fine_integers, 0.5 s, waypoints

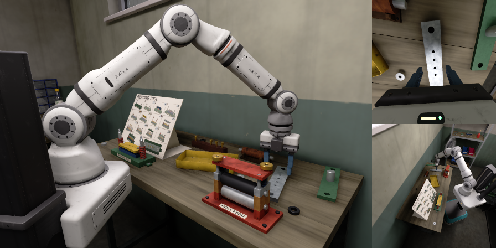R 244 -593 54, 0 1 -100, -36 -93 -1, 59. Base. Camera -494 -453 402, 95 20 -25, 20 -98 -5
24370,-59312,5425,-30819,5752,4,5905,0,0,0

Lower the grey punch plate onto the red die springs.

24578,-59514,1410,-30837,5743,0,5905,-15,0,0
